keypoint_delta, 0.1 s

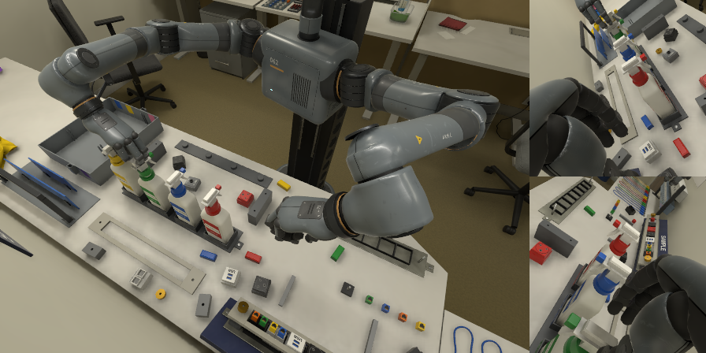R -353 522 475, 0 100 0, 82 0 -57, 34, tips 16 22 124, 26 72 124, 6 72 125, -13 41 66. L 60 465 220, -2 100 0, 93 2 -37, 36, tips 17 -21 124, 26 -73 125, 6 -73 124, -13 -40 66. Base. Camera 794, 0 79 61, 100 0 0

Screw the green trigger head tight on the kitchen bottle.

R501500501495500503503501498t500500500i500500500m500501500r500500500 L500499501504501498495501501t500501500i500500500m500500500r500500500 B500500500
